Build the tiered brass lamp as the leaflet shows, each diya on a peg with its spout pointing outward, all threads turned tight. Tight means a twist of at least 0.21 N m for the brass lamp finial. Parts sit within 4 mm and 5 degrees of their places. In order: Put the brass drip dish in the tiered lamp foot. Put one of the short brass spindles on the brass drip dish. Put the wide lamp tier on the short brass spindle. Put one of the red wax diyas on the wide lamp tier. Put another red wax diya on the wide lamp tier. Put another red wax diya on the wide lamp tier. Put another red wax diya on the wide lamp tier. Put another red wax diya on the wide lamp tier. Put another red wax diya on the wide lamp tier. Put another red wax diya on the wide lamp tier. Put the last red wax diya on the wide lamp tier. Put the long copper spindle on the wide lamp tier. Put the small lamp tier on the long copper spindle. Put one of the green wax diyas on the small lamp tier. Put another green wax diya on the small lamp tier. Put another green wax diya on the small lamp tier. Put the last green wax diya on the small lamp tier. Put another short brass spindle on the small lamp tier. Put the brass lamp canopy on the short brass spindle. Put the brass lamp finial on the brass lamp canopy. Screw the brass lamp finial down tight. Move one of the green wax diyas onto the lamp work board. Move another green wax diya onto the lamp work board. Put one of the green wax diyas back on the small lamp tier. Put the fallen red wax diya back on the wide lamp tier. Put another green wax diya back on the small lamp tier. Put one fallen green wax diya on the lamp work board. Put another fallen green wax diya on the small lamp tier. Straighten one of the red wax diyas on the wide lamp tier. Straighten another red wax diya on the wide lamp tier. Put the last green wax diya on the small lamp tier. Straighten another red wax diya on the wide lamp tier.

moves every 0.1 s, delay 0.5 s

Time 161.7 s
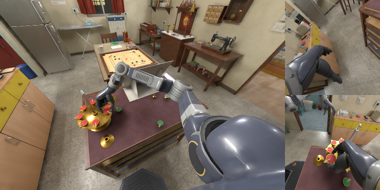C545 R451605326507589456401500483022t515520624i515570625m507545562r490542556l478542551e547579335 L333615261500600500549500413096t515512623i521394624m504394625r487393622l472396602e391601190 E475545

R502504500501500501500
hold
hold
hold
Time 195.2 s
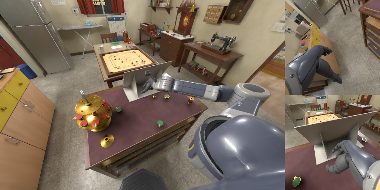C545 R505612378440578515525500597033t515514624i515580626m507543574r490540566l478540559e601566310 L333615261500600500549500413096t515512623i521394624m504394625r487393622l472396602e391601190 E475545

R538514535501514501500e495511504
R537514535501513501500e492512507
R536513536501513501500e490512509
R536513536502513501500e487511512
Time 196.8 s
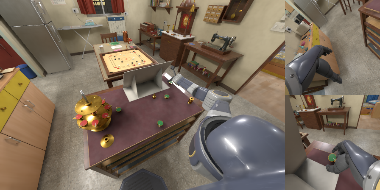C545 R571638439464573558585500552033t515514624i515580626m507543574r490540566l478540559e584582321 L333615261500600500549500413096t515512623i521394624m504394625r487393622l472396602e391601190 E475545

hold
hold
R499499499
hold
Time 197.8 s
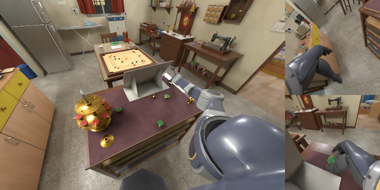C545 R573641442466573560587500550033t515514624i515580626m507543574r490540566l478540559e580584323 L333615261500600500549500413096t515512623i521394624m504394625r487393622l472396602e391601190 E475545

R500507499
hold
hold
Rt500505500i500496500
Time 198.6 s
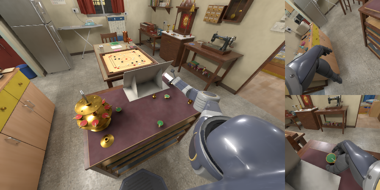C545 R573646442465573559587501550033t515514624i515580626m507543574r490540566l478540559e577587323 L333615261500600500549500413096t515512623i521394624m504394625r487393622l472396602e391601190 E475545

Rt500503500i500495500
Rt500503500i500494500
Ri500496499r500500499
Rt500508499i501492498m500500498r500500498l501500498
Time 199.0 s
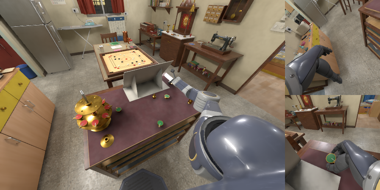C545 R574646442466573559587500550025t515519624i515576626m507543574r490540566l478540559e577587323 L333615261500600500549500413096t515512623i521394624m504394625r487393622l472396602e391601190 E475545

Rt501513497i502488497m500500497r500500497
Rr500500497l501500497
Rt501514497i501488497m500500497r500500497
Rm500500497r500500497l500500498
Ri501487497m500500497r500500497l500500498
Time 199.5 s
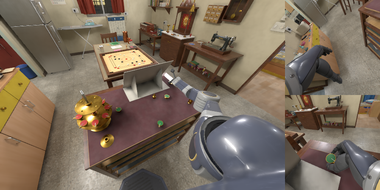C545 R574646442466573560587500550022t515520624i515571626m507543574r490540566l478540559e577586323 L333615261500600500549500413096t515512623i521394624m504394625r487393622l472396602e391601190 E475545

Rm500500497r500500497l500500498
R500498499
R500492498m500500497r500501497l500501498
R499484497
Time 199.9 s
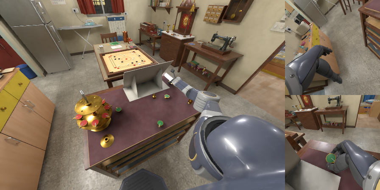C545 R574646441466573559587500550021t515521624i515571625m507543571r490540562l479540556e577587323 L333615261500600500549500413096t515512623i521394624m504394625r487393622l472396602e391601190 E475545

R496474491500499500500m500500497l500501498
R491467483500497500500e528484487
R485467472500494500500m500501498r500501499l500501498e534484481
R479473462500492500500e534490475
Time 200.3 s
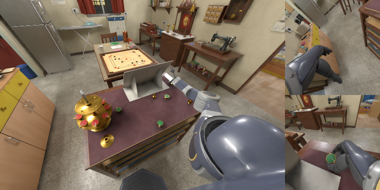C545 R573645441466573559587500550021t515521624i515571625m507543567r490540559l479540554e578586323 L333615261500600500549500413096t515512623i521394624m504394625r487393622l472396602e391601190 E475545

R475479457500490500500e530494474
R472483456500489500500m500501499r499501499e525495475
R469486457500489500500e520496478
R467487459499489500500e515496482
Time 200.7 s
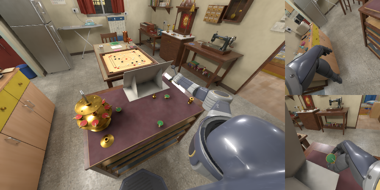C545 R571634436464573559585500552021t515521624i515571625m507543564r490541557l478541552e586582320 L333615261500600500549500413096t515512623i521394624m504394625r487393622l472396602e391601189 E475545

R465486462499489501500e511494487
R463485463500489501500e508495490
R461486464500489500500e505496494
R460486466500489500500e503494498
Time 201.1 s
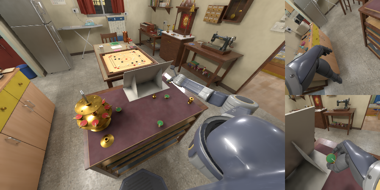C545 R557625416456573553576499565021t515521624i515571625m507545563r490542556l478542551e601578306 L333615261500600500549500413096t515512623i521394624m504394625r487393622l472396602e391601190 E475545

R460485467500490500500e502492501
R460485468499490500500e500492504
R459485469499489500500e497494507
R459485470500489501500e495496509
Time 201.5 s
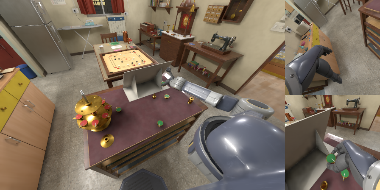C545 R543620402449573546567500575021t515521624i515571625m507545563r490542556l478542551e605577301 L333615261500600500549500413096t515512623i521394624m504394625r487393622l472396602e391601190 E475545

R459485470500489501500e491495513
R458485470500489500500e490493516
R458485471500489500500e486492519
R458485472500490500500e484494521
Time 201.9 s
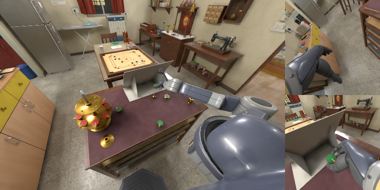C545 R526613388443573537554500584021t515521624i515571625m507545563r490542556l478542551e605574302 L333615261500600500549500413096t515512623i521394624m504394625r487393622l472396602e391601190 E475545

R458485472500490500500e480493523
R457485471500490500500e476492525
R457485472500490501500e475493524
R457485472500489501500e473492523
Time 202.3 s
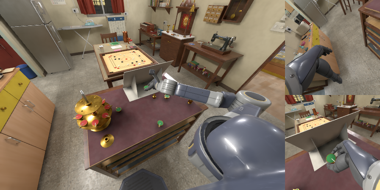C545 R505606373437573526538500592021t515521624i515571625m507545563r490542556l478542551e601571309 L333615261500600500549500413096t515512623i521394624m504394625r487393622l472396602e391601190 E475545

R458485472500489500500e470491523
R458486472500490500500e466492523
R457485472500490501500e462491521
R457484472500490500500e461488520
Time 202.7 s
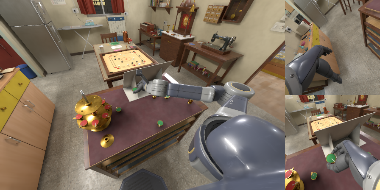C545 R485600361434573517524500597021t515521624i515571625m507545563r490542556l478542551e591568319 L333615261500600500549500413096t515512623i521394624m504394625r487393622l472396602e391601190 E475545

R458484472500489500500e461490516
R458486472500489500500e459493514
R460489473500490501500e460493510
R463496475500491501500e463496507
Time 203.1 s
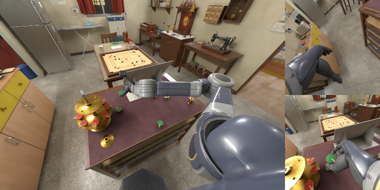C545 R469595350432573507511500599021t515521624i515571625m507545563r490542556l478542551e580565327 L333615261500600500549500413096t515512623i521394624m504394625r487393622l472396602e391601190 E475545

R474504482500494501500
R486510489500496500500
R496508496
R501503499
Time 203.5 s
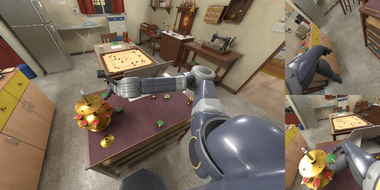C545 R450589338432573496495500600021t515521624i515571625m507545563r490542556l478542551e563561334 L333615261500600500549500413096t515512623i521394624m504394625r487393622l472396602e391601190 E475545

hold
hold
hold
hold
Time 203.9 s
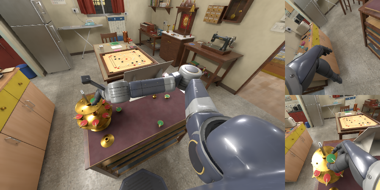C545 R439591331433573491486500599021t515521624i515571625m507545563r490542556l478542551e551561337 L333615261500600500549500413096t515512623i521394624m504394625r487393622l472396602e392601190 E475545

hold
R503499500
hold
hold
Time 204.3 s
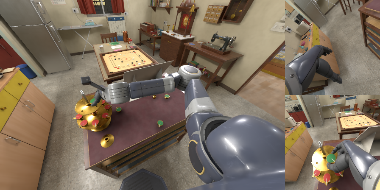C545 R439591331432573491486500599021t515521624i515571625m507545563r490542556l478542551e551561337 L333615261500600500549500413096t515512623i521394624m504394625r487393622l472396602e391601190 E475545

hold
R499505500
R498511500500499500500
R499511500
R500509500e500505500
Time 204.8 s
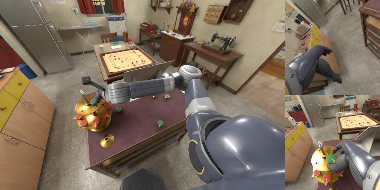C545 R440591331432573491486500599021t515521624i515571625m507545563r490542556l478542551e551561337 L333615261500600500549500413096t515512623i521394624m504394625r487393622l472396602e391601190 E475545

R501507500e500502500
R502506500t500510498i501491498r500501500e501501500
Rt500503500i500497500e501501500
Rt500499500i500501500r500499500
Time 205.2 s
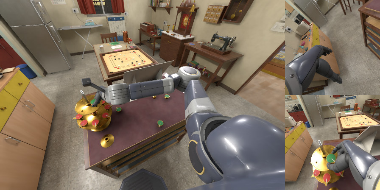C545 R439593331433573490486500599021t515521624i515571625m507545563r490542556l478542551e550563337 L333615261500600500549500413096t515512623i521394624m504394625r487393622l472396602e391601190 E475545

R501500499t500498500i500502500r500499500
Rt500497500i500503500
Rt500496500i500504500
Rt500495500i500506500m500499505r500500503l500499504
